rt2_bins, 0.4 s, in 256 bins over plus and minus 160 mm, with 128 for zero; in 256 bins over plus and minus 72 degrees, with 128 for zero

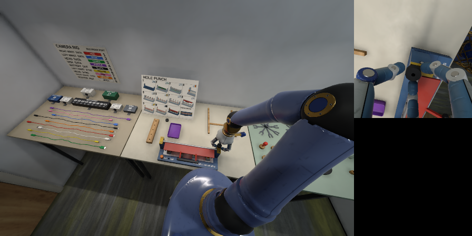R 378 -22 121, 3 1 -100, -96 27 -2, 31, tips 0 -24 146, 20 12 146, -20 11 147. Base. Camera 14 164 790, 61 11 -79, 18 -98 0

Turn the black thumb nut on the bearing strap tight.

0 128 128 128 127 128 130 202 128 128 128 128 128 128 129 128 128 128 128 128
